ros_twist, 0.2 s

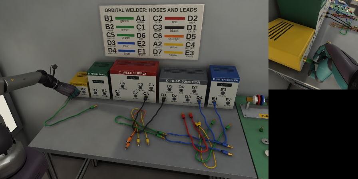R 721 91 34, 44 0 -90, -1 -100 0, 7, tips 18 31 106, 18 63 108, 6 43 74, -10 41 66, -21 39 59. Base. Camera -316 -541 761, 83 19 -53, 20 -98 -5

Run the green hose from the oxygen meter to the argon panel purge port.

twist: {linear: {x: -0.084, y: -0.040, z: 0.094}, angular: {x: 0.00, y: 0.00, z: -0.33}}
gripper: {position: 0.007}
thumb: {thumb_x: 0.000, thumb_y: 0.000, thumb_z: 0.000}
index: {index_x: 0.000, index_y: 0.000, index_z: 0.000}
middle: {middle_x: 0.000, middle_y: 0.000, middle_z: 0.000}
ring: {ring_x: 0.000, ring_y: 0.000, ring_z: 0.000}
little: {little_x: 0.000, little_y: 0.000, little_z: 0.000}
cmd_vel: {linear: {x: 0.000, y: 0.000}, angular: {z: 0.00}}
